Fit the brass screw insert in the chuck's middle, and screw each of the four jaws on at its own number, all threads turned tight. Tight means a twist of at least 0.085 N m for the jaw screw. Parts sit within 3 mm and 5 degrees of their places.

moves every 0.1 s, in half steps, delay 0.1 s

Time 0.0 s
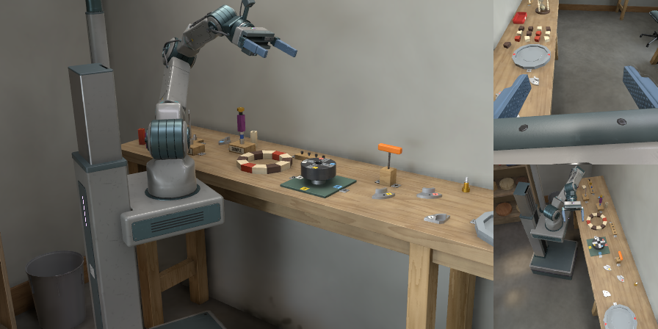C519 R521571678566531432432486428110e441587787

hold
B499500497
B497500491
B495500480
B492500469
R501500498 B489500460
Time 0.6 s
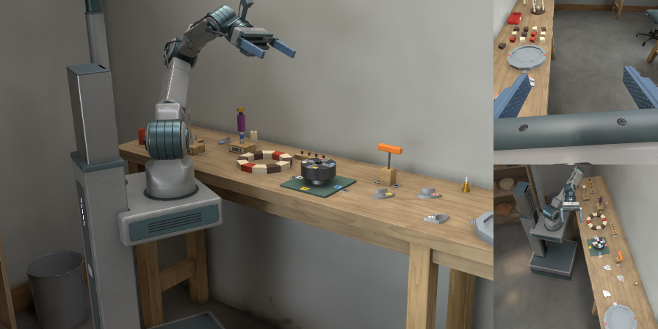C519 R518571673563531429429486431110e444587786

B487501452
R499500497 B485501445
B483501438
B481501432
B479501426
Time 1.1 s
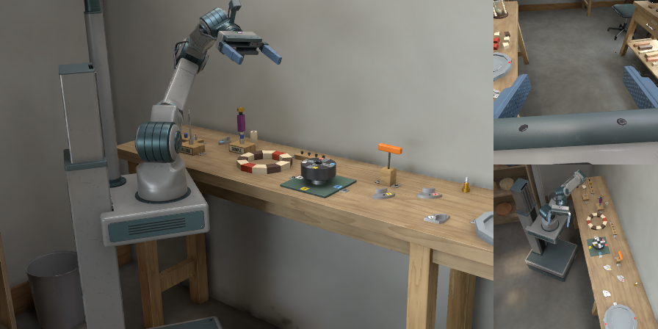C519 R503571650547531417416487448110e454587776

B478502422
B478502419
B477502418
B477502418
B477502418
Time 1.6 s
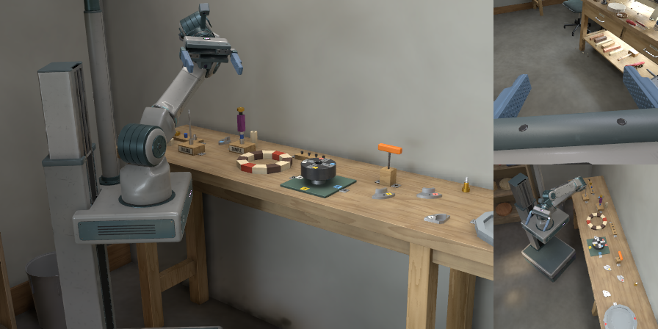C519 R474571625520531407404487475110e465587760

B478502420
B479502424
B480502429
B481502434
B483501440
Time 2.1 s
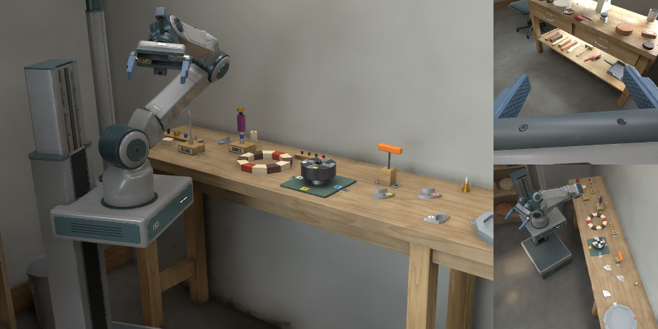C519 R439571610491531405401487505110e470587743

B485501447
B487501454
B489501462
B492501472
B495501482
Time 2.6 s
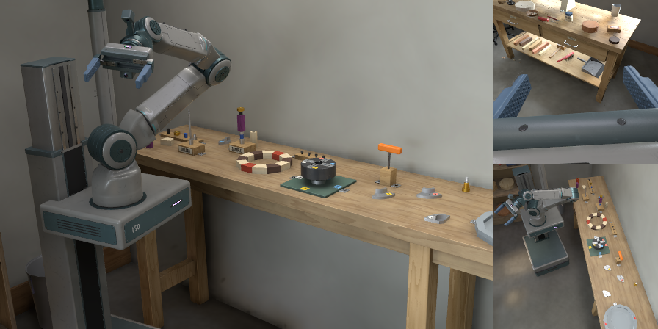C519 R421571607478531407403487518110e471587732

R502500501 B498501491
B504501497
B515501499
B528501499
B541500496
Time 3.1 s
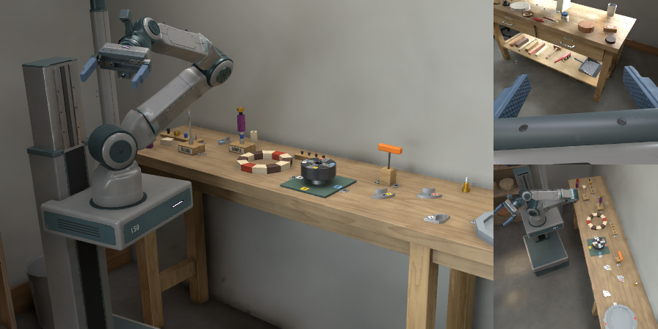C519 R425571604478531408403487519110e475587729

B551500494
B558500494
B562500496
B564499496
B563499496
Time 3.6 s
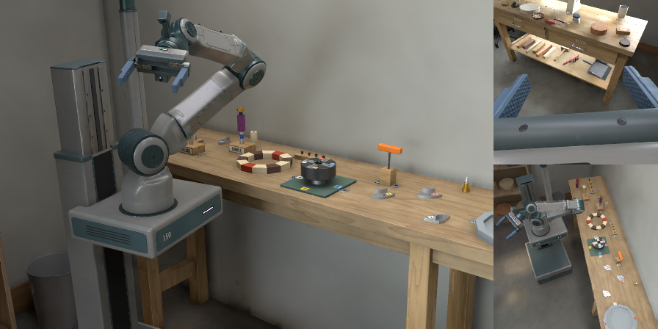C519 R452571588477531408403487519110e502587713

B558499497
B550499499
B540499499
B528499500
B515499501
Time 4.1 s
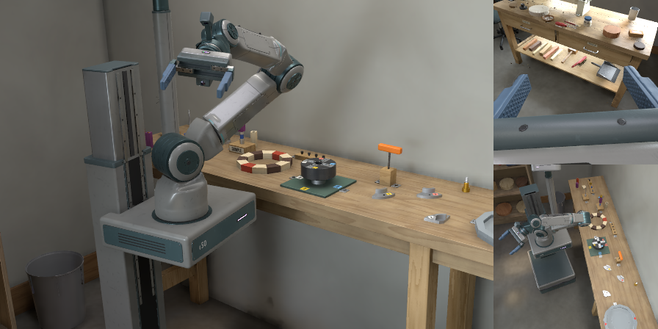C519 R473571575476531408403486520110e524587700

B505499504
B500499510
B501500519
B503500528
R502500501 B504500536
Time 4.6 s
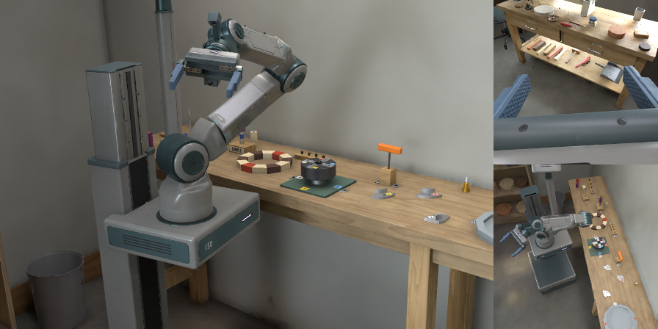C519 R478571576481531407402487516110e524587703

R502500501 B505500543
B506500550
B506500556
B507500562
B508500568
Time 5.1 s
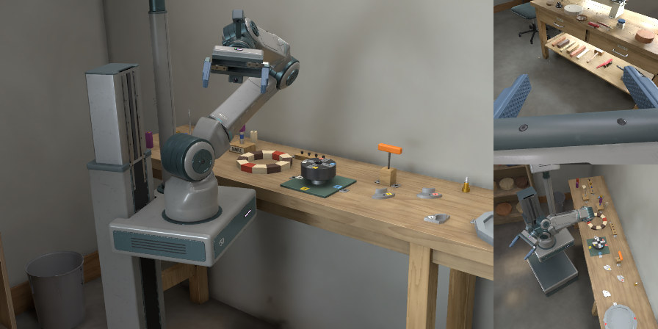C519 R497571584498531405401487497110e519587717

R502500501 B508500574
B508500578
B509500581
B509500583
B509500585
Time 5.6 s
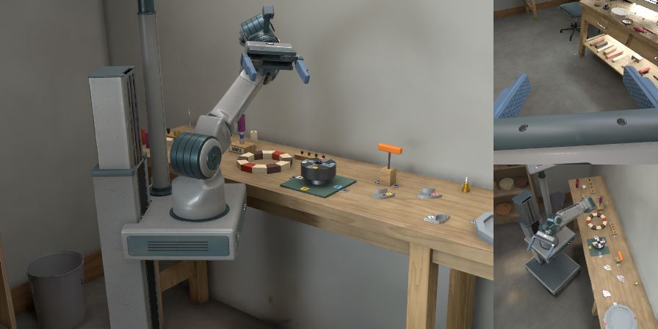C519 R523571602525531408406486470110e506587735

B509500586
B510500586
B510500584
B509500582
B508500579
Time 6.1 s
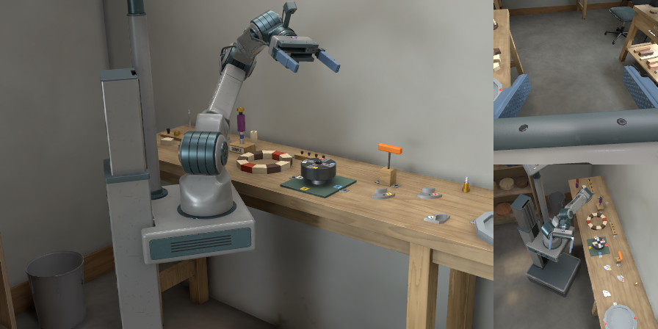C519 R544571631554531422421486440110e486587750

B508500575
B508500569
B508500563
B507500557
B506500550
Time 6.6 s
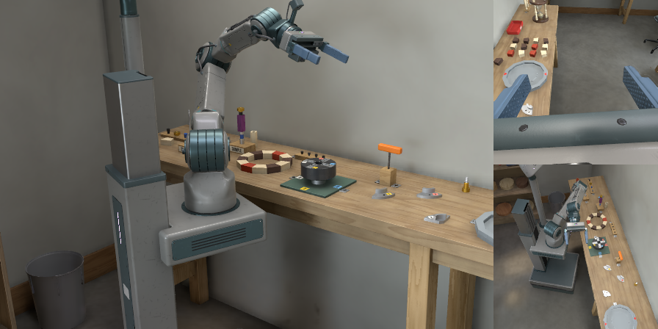C519 R553571653570531435436486424110e468587757

R501500498 B505500542
B504500533
R501500498 B503500524
B502500515
B501500507
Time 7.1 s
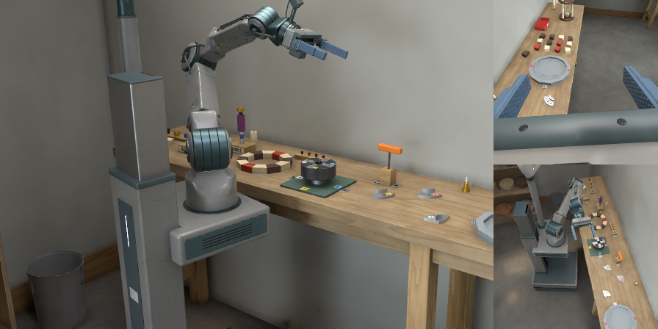C519 R555571665577531444445486418110e459587759

R501500498
hold
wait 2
B500500500
R500498500
R501494498503498499500
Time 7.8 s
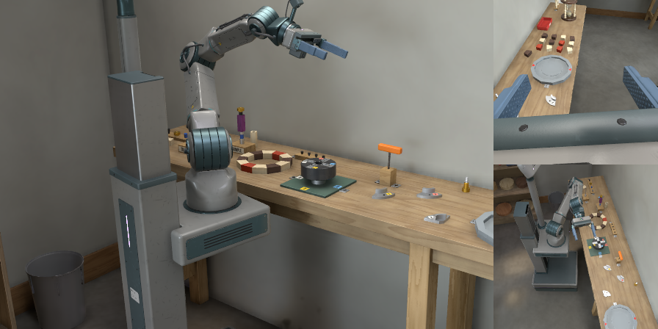C519 R555571665577531444445487417110e459587759

R503492497503494499500e482478485
R503488497503492497500e473468475
R506484496505492498500e470460467
R508484495505490498500e466454460
R512484490508488496500e465448451
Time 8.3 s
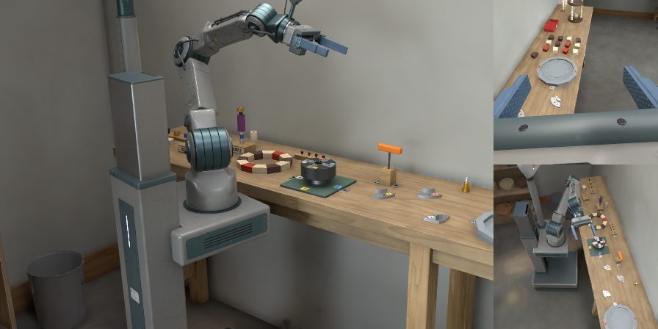C519 R557567664581531451451491413110e452578752

R513484488508486496500e465442440
R520484486510484497500e465438429
R525490484509484499500e471434419
R533496480511484500500e476434410
R541502481511484500500e485434403
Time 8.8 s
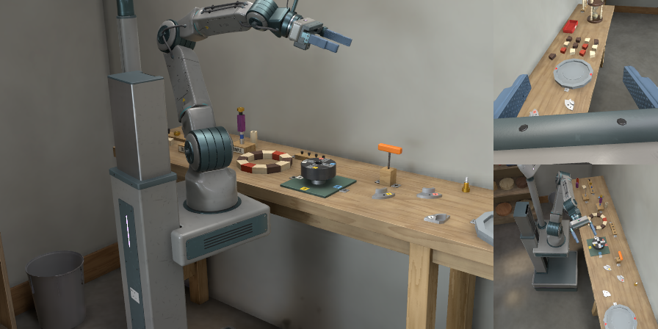C519 R561564661587533464462499407110e443561732

R548510480510484502500e496436396
R556522482509484504500e508438392
R564532488511484506500e522444391
R571542492508484507500e536450392
R575554498507484509500e549458397
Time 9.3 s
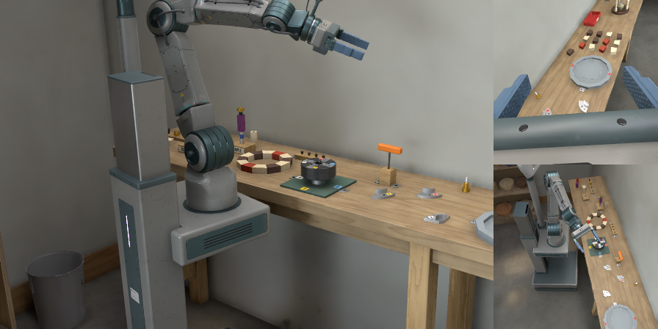C519 R575568656590539481477507403110e447545704

R579564506507484511500e562464404
R580572515504484512500e572472412
R578580525502486511500e580480423
R575588533500486513500e586488436
R571590537497486514500e590496448
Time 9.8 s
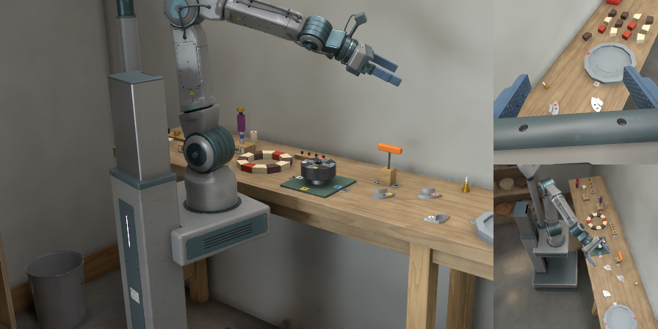C519 R597587658587548495489510401110e466539681

R565592544497486514500
R555592546495486513500
R548588548494488511500
R542584548494488511500
R534578547494488511500e570514501
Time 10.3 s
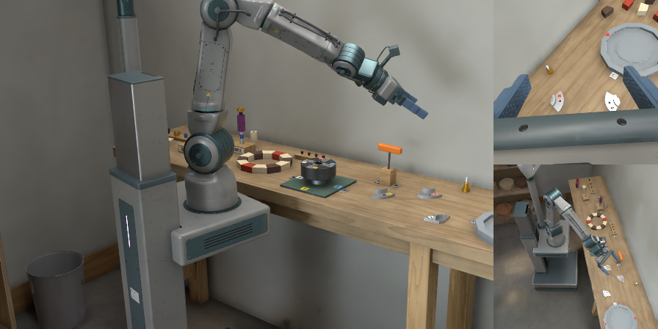C519 R613611670581559504501505400110e489541673

R527568542495490509500
R519558539495492507500
R513548528495494507500
R509536522496494505500
R507522515
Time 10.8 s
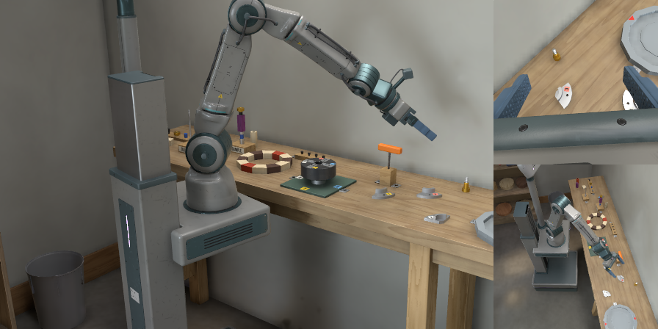C519 R619627679576565507509501400110e502544674

R503510503497500501500
R501502503
hold
hold
hold
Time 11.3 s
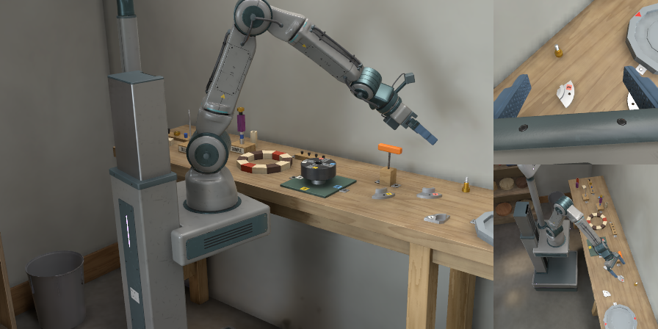C519 R620630681575566507509500400110e503545675

R513510505500500500460
R533522510500500500460
R558538517500500500463
R573548523
R582554526
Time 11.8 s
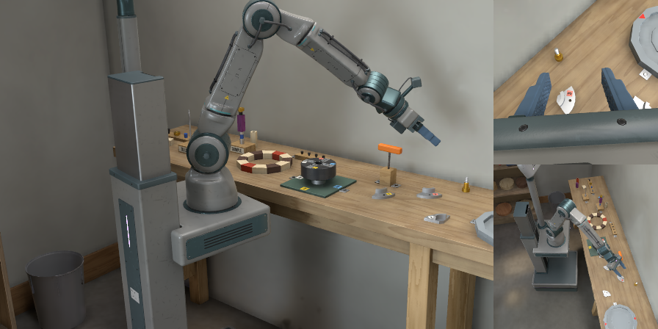C519 R631637684575566507509500400059e515550676

R585554525
R584554527
R584556527501498498500
R574560524
R560562516
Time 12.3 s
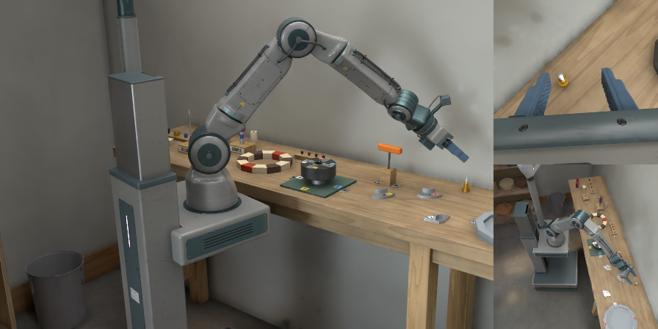C519 R652650690575566508510500401059e537566681

R534554511
R513542505
R503522499
hold
hold
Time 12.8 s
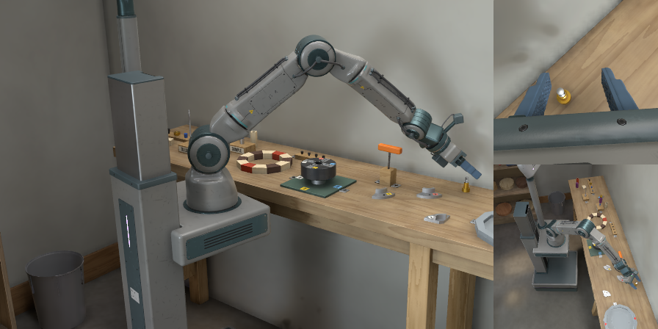C519 R658661691575565508510500400059e543573679

hold
hold
R497502514500500500471
R495504526
R494514528499498502500
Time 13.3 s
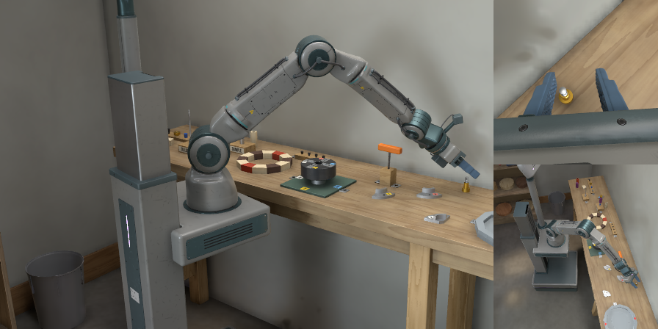C519 R658662694575565508510500400030e543573681

R495522519
R496524511
R499522504
R500514500
hold
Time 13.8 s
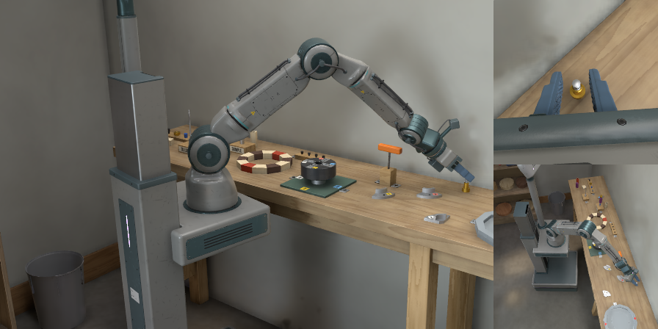C519 R657667697575566508511500401030e545576681

hold
R500498500500500500470
hold
hold
hold
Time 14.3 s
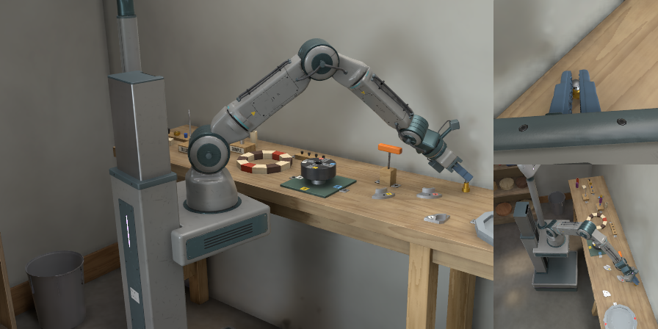C519 R657667697575566508511500401008e545576681

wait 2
R498500499
hold
Re501502485
hold
Re504502478
Re505504470
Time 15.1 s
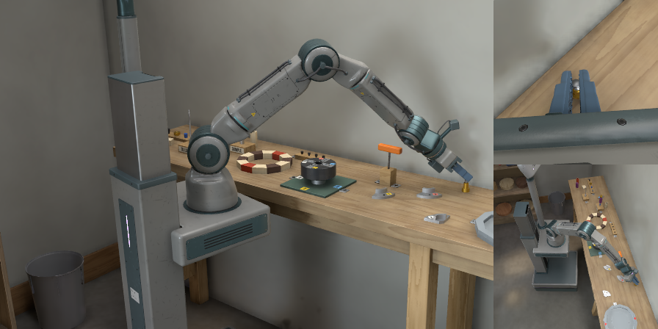C519 R657667697575566508511500401008e545576678

R500502500e505506463
Re507510458
R500496500e503506463
R500478500e493492489
R500452500e480476507
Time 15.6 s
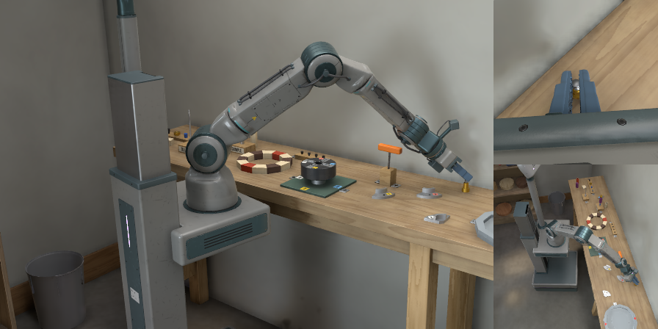C519 R657666697575566508511500401008e546577670

R499424502e473468492
R499406502
R494396500501502503500
R482398504501504503500
R459406508500508504500
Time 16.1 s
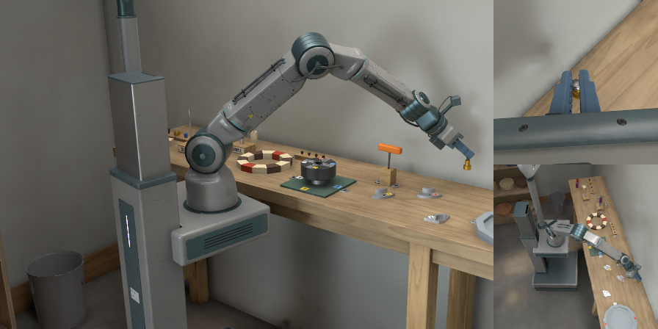C519 R656644697575566507509500400008e537568664

R437422515500514504500
R416444518500520506500
R404468522500524506500
R399486520500526506500
R396496521500526506500
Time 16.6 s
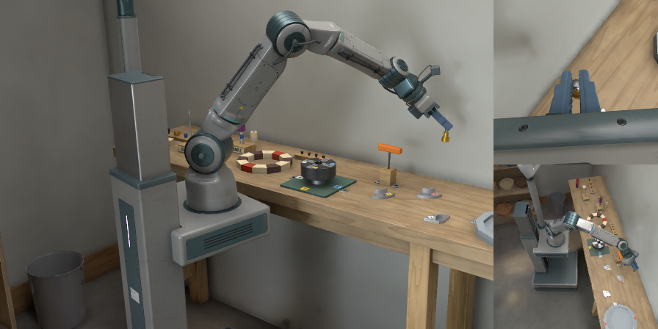C519 R633628703571570495491501400008e519553672

R394500520499526504500
R394500520499526504500
R394500520499526504500
R395500523499526502500
R395500523497526501500
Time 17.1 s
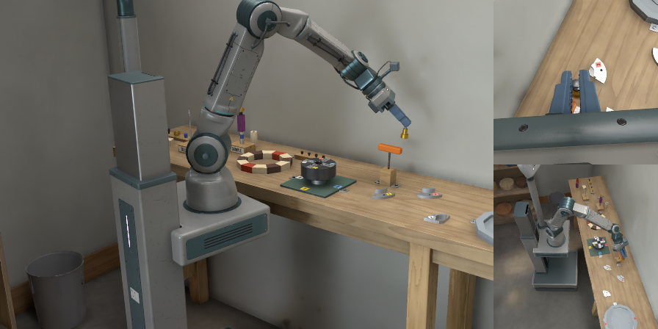C519 R608628708567572480471501404008e502544680

R395500523498526499500
R396500521498528499500
R394500520496528499500
R393498522497526497500
R395500525498526495500
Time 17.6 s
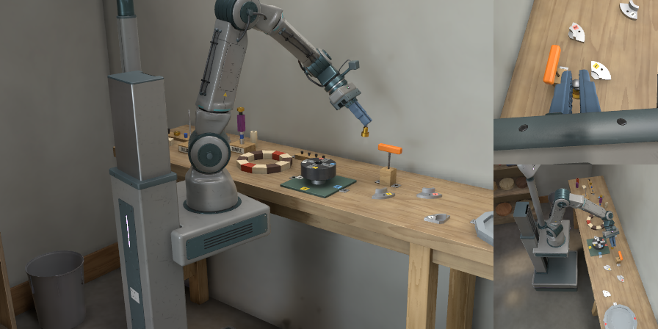C519 R577628715560570462447500415008e490541685

R395502523496526494500
R402512521496524494500
R414534519496520494500e525506520
R435556514497516497500e546512526
R463564507498510499500e553518529
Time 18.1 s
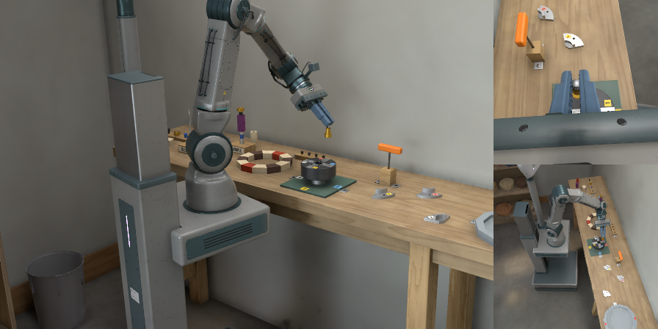C519 R554633721555566449432500426008e491542690

R483558506
R493542502500502500500
R499528502
R500518500
R500510500
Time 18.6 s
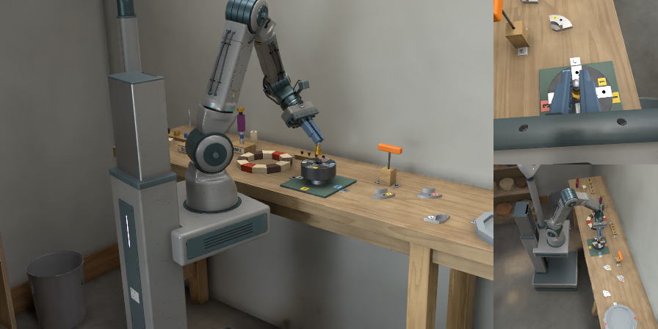C519 R551645722553566447429500429008e500545694

hold
hold
R501512496
R500524494502500501500
R500526494
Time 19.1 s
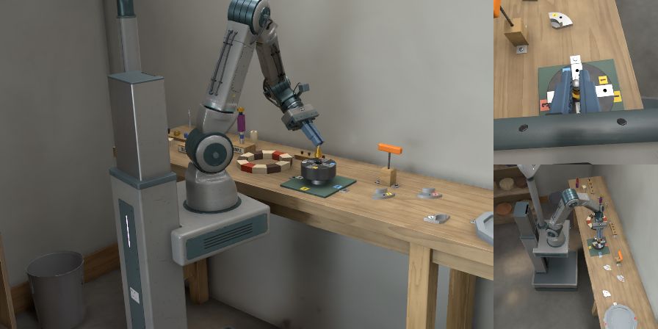C519 R551648721553566447430500429008e502546695

R501522496502500501500
R500520500
R500518500
R500514500
R500512500
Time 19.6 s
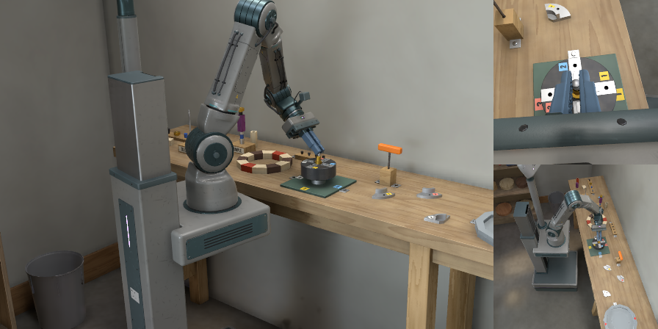C519 R551653721553567448429500429008e506548697

R500508500
hold
hold
R500504500502500501514
hold
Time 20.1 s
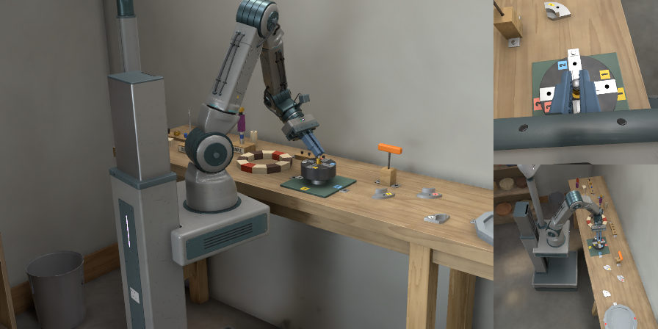C519 R551654721553567448429501429009e506548697

R500504500499500502500
hold
hold
hold
R494482504
R493462508502498501500
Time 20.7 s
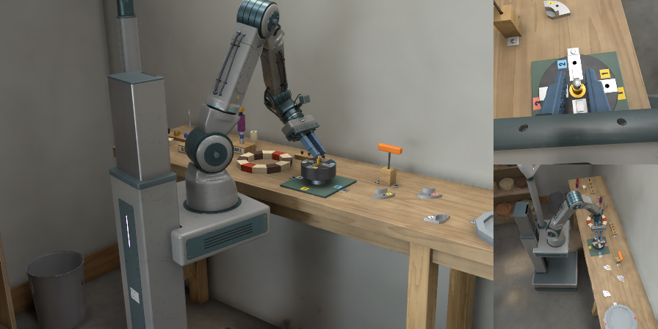C519 R551654721552567448429500429022e505548697

R511456498504484506500
R541464481506468513500
R577492459506452517500
R600520444509440516500
R610532434508434512500
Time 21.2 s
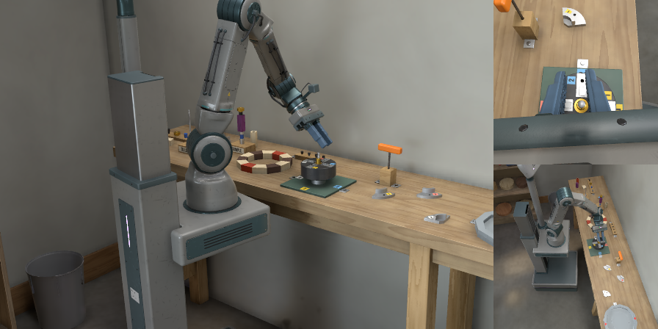C519 R561648716558574466451498413022e492542685

R606530435506434507500
R589526446504444501500
R572524456503454497500e540510462
R561520463504460495500e548514447
R556532465504466495500e563524428
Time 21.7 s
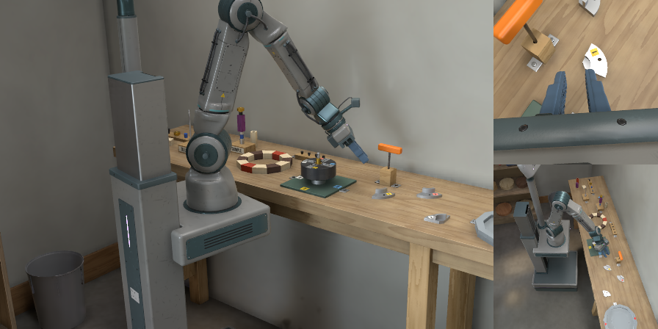C519 R585654700565576500501499400022e499543674

R549552471504470495500e584540408
R537558482502478494500
R517550494502488494500
R504532501
R499516502
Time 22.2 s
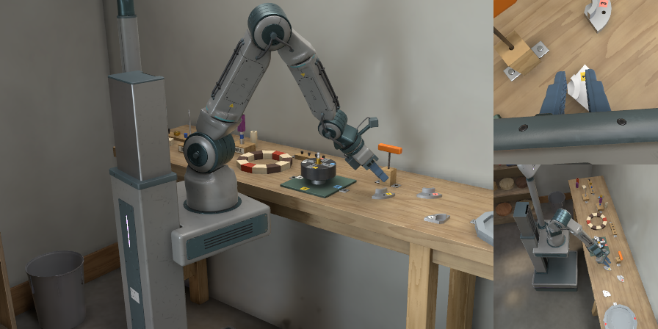C519 R594667694566574514520500402022e515553656

hold
hold
hold
R501512498
R503524499
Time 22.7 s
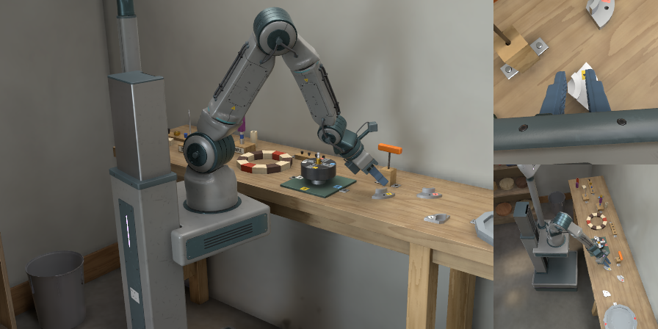C519 R594670694566573514520500402022e517554655

R502528501
R499522502
R498514499
hold
R500500500
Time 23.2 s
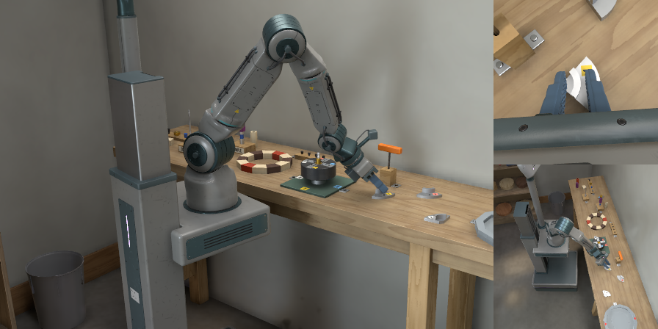C519 R595674694566573514520500402022e522558653

R499498502500498500500
hold
hold
R500500500500500500478
hold
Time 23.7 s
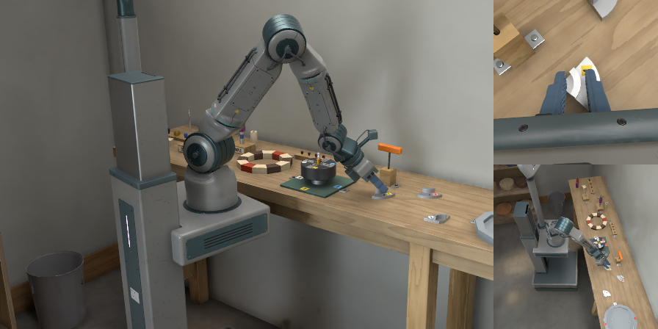C519 R595674694566573514521500402011e521558653

hold
R500500500
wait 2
R500482500
R500458500499502502500
R493428502499506502500
